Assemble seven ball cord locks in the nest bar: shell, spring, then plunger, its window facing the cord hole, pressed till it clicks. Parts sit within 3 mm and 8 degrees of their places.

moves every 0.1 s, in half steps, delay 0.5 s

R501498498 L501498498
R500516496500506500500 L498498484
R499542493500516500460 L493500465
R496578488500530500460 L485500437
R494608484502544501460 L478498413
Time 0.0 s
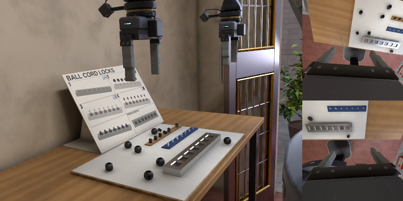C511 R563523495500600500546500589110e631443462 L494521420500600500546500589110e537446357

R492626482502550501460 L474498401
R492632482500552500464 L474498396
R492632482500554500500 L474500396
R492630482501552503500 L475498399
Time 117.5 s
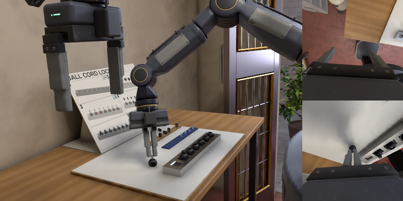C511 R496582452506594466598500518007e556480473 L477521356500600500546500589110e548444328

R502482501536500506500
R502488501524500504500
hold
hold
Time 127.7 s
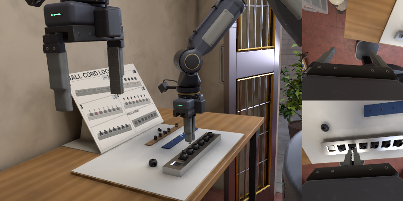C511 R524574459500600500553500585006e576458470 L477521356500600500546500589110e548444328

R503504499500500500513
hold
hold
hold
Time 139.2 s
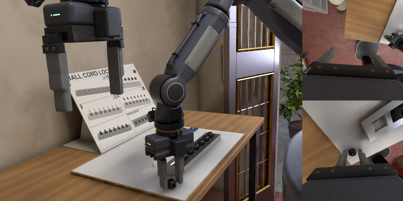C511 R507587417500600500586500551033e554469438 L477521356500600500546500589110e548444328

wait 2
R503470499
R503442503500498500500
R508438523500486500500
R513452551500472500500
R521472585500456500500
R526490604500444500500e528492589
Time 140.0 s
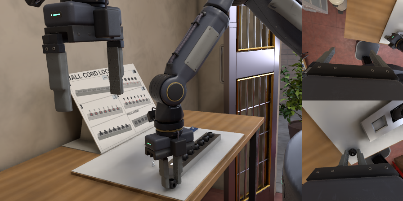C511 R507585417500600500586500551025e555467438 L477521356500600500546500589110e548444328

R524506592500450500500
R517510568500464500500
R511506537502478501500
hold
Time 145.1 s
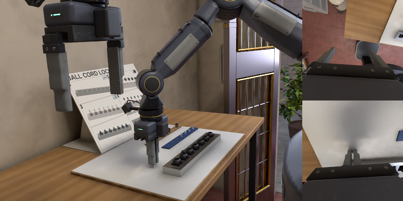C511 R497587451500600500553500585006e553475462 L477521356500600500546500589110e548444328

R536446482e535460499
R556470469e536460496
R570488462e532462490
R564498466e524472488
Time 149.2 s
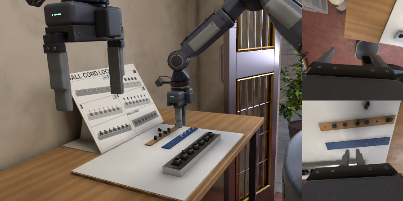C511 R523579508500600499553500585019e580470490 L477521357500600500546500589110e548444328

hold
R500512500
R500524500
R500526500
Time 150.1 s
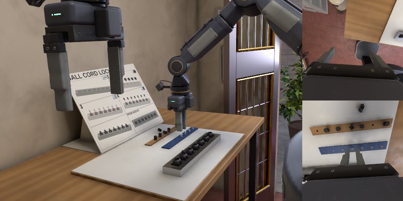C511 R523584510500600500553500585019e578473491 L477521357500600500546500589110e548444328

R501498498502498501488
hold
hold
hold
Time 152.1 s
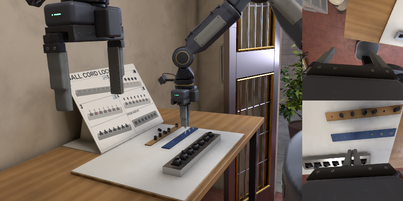C511 R526574489500600501553499585006e582460480 L477521356500600500546500589110e548444328

hold
R502498501
R503500499
R500512500499500502500
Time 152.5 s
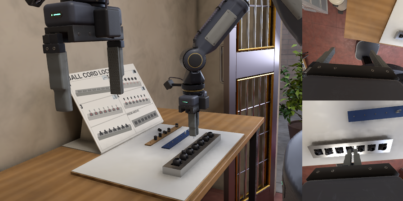C511 R530574469500600501553499585006e581456473 L477521356500600500546500589110e548444328

R500526500
R502528501
R502522501
R502512501
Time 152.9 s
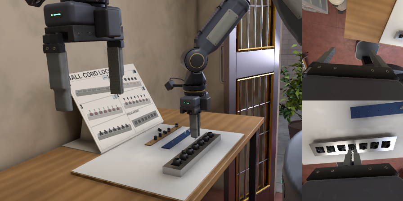C511 R530574468500600501553499585006e581457473 L477521356500600500546500589110e548444328

R502504501500500500513
hold
hold
hold
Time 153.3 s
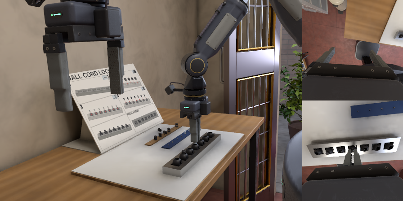C511 R529579468500600500553500585006e577459473 L477521356500600500546500589110e548444328

hold
hold
hold
hold
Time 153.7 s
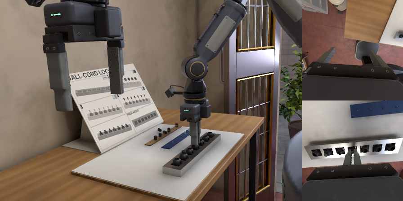C511 R529580468500600500553500585006e577459473 L477521356500600500546500589110e548444328

R502480501
R501464503
R502470522
R500490548
R499496582
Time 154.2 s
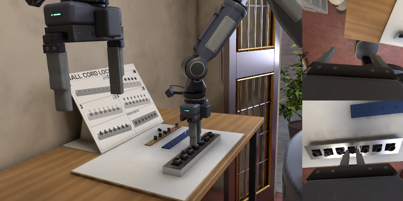C511 R529580468500600500553500585019e577459473 L477521356500600500546500589110e548444328

R498494605
R497494616
R497498618e513530551
R497502618
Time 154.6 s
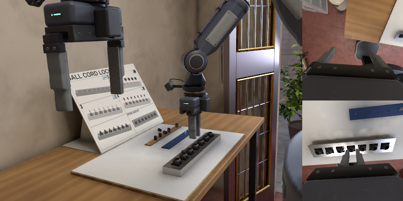C511 R529576473500600500553500585019e581458475 L477521356500600500546500589110e548444328

R499510612
R498522592
R499532565
R501524535
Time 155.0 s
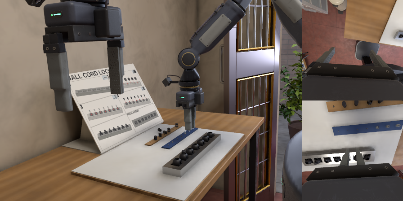C511 R528575496500600500553500585019e584462484 L477521356500600500546500589110e548444328

R501510513
hold
hold
hold
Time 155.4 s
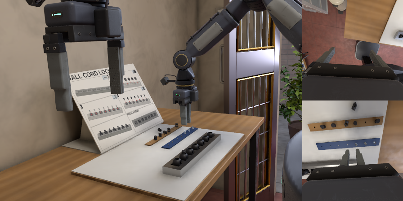C511 R527579515500600500553500585019e583470493 L477521357500600500546500589110e548444328

hold
R501510498500502500500
R501522498
R501526498
R503520499
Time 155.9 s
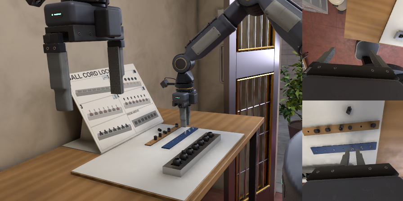C511 R527580517500600500553500585019e583472493 L477521357500600500546500589110e548444328

R503512499
hold
hold
R500498500500500500488
hold
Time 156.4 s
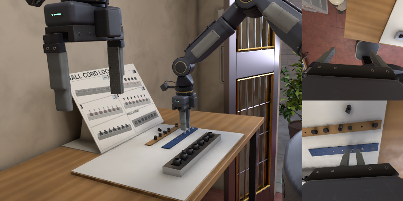C511 R527585517500600500553500584019e581474494 L477521357500600500546500589110e548444328

R501500498
hold
hold
R503498499500500500497
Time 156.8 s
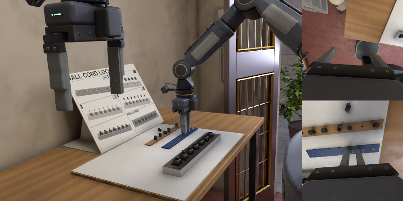C511 R527586517500600500554500584019e581474495 L477521357500600500546500589110e548444328

hold
hold
R501470498500500500507
R502442494
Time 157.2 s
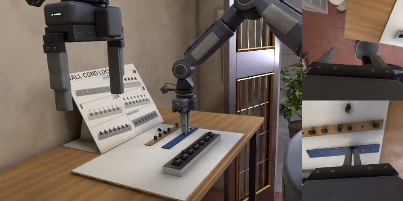C511 R527586517500600500554500584006e581474495 L477521357500600500546500589110e548444328

R506438474
R511452446
R517470412
R523484386
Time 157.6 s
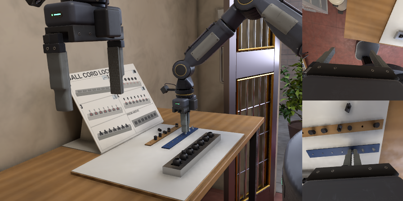C511 R527586517500600500554500584006e581473494 L477521357500600500546500589110e548444328

R527498373
R526504374
R521504396
R514500424
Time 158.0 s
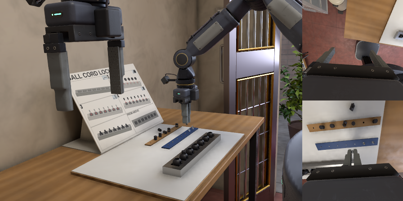C511 R529574510500600500554500584006e586464488 L477521357500600500546500589110e548444328

R508500460
hold
hold
hold
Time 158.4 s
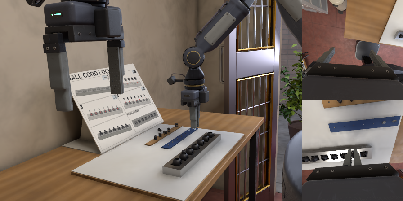C511 R534574484500600500554500584006e586457479 L477521356500600500546500589110e548444328

hold
R502512501
R502526501
R502530501
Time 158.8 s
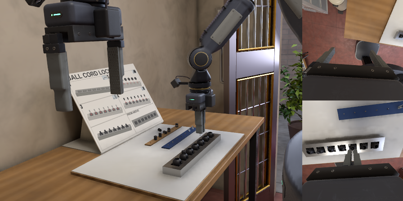C511 R535574477500600500554500584006e586456477 L477521356500600500546500589110e548444328

R502522501
R503512499
R503504499502498501513
hold
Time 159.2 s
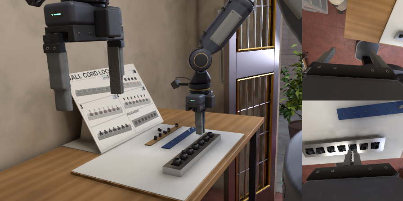C511 R535577477500600500554500584006e584457477 L477521356500600500546500589110e548444328

hold
hold
hold
hold
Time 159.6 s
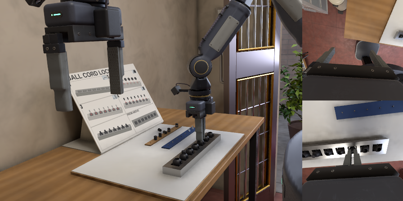C511 R535580477500600500553500585006e582459478 L477521356500600500546500589110e548444328

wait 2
R500480500
R501464503
R500470522
R500488548
R498496579
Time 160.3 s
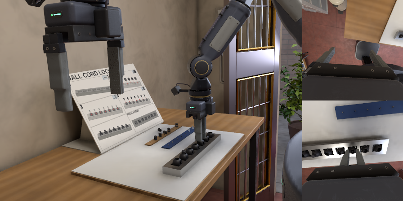C511 R535580477500600500553500585019e582459477 L477521356500600500546500589110e548444328

R495494602e516524546
R494494612e514528549
R494498612e506532544
R494502612
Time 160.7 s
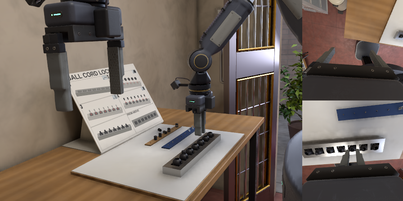C511 R535575480500600501553500585019e586457478 L477521356500600500546500589110e548444328

R495510606
R497522592
R497532564
R500524532
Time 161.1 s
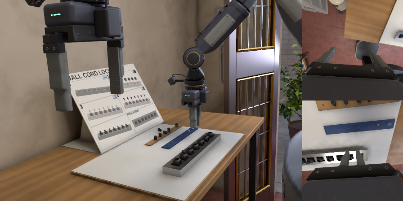C511 R533575501500600500553500585019e588463488 L477521357500600500546500589110e548444328

hold
hold
R501498498
R500500500
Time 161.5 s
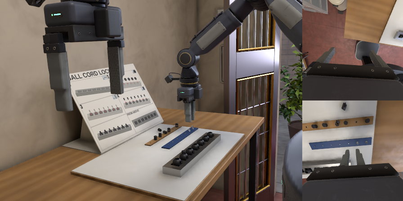C511 R532578522500600500553500585019e586471495 L477521357500600500546500589110e548444328

R500512500
R501522498
R503524499
R503518499
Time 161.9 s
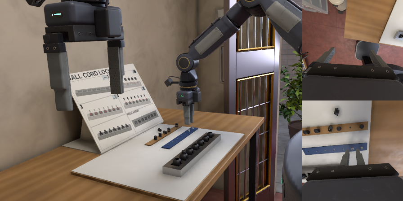C511 R532580524500600500553500585019e586472496 L477521356500600500546500589110e548444328

R501512498
hold
hold
R503498499499500502488
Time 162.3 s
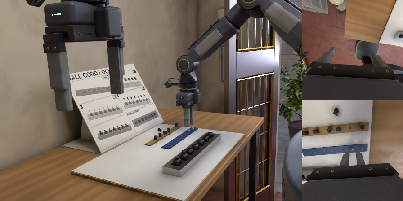C511 R532584524500600500553500585019e585474497 L477521357500600500546500589110e548444328

hold
hold
hold
hold
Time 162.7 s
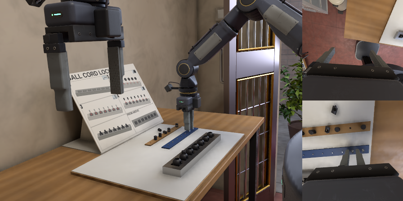C511 R532586524500600500553500585019e584475497 L477521357500600500546500589110e548444328

hold
hold
R500500500500500500497
hold
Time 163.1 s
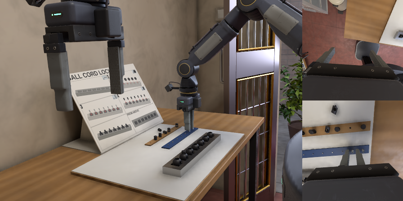C511 R532586524499600500553500585013e584475497 L477521357500600500546500589110e548444328

hold
hold
R503470499
R502442494
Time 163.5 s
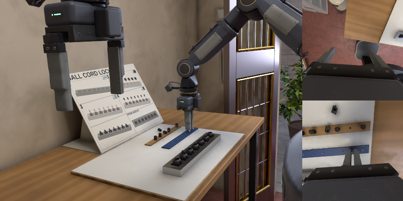C511 R532586524499600500553500585007e584475497 L477521357500600500546500589110e548444328

R506436474500500500500
R513452447
R521470413
R526484390
R530496376
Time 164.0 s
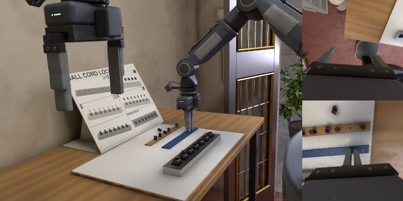C511 R532582525499600500553500585007e586472496 L477521357500600500546500589110e548444328

R528504380
R524504400
R519502428
R510500461
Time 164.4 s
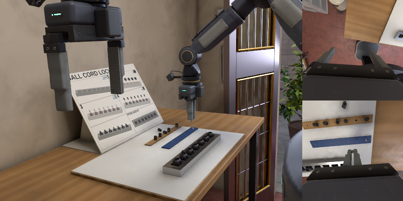C511 R535574512500600500553500585007e590462488 L477521357500600500546500589110e548444328

R504498486
hold
hold
R502514501
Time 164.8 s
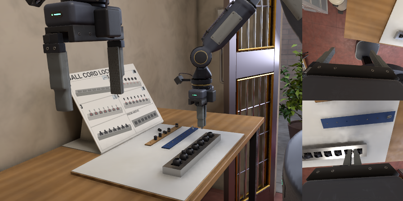C511 R540574489500600500553500585007e591456481 L477521356500600500546500589110e548444328

R502528501
R502530501
R502522501
R503512499
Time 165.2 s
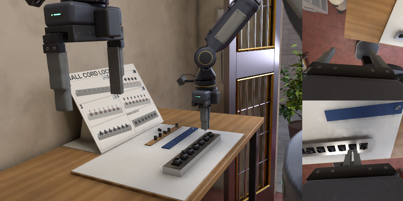C511 R540574486500600500553500585007e591456480 L477521357500600500546500589110e548444328

R503506499500500500513
hold
hold
hold
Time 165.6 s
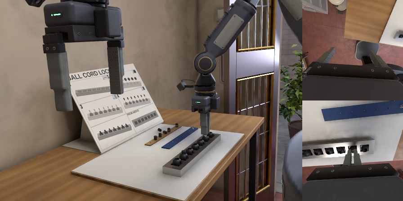C511 R540580486500600500553500585007e588458482 L477521357500600500546500589110e548444328

hold
hold
hold
hold
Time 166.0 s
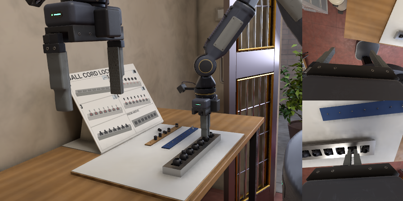C511 R541581486500600500553500585007e587459482 L477521356500600500546500589110e548444328

R503480499
R501464503
R500470522
R498490547
R495496576
R491494596
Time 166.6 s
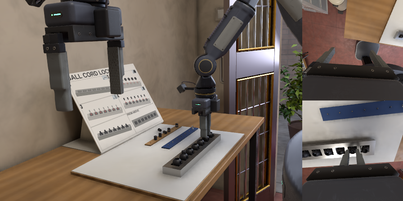C511 R541580486500600500553500585020e588458482 L477521356500600500546500589110e548444328

R492494607
R492498607
R492502609
R491508605
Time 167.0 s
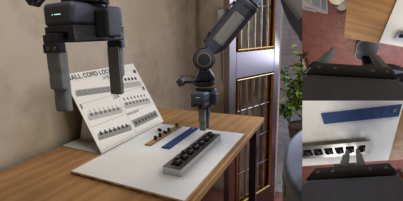C511 R540576493500600500553500585020e591458484 L477521356500600500546500589110e548444328

R494522588e489550541
R496532561e488546534
R500524532e492530520
hold
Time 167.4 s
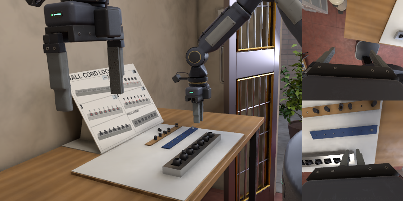C511 R538575515500600499553501585020e591465492 L477521357500600500546500589110e548444328

hold
R501498498
hold
hold
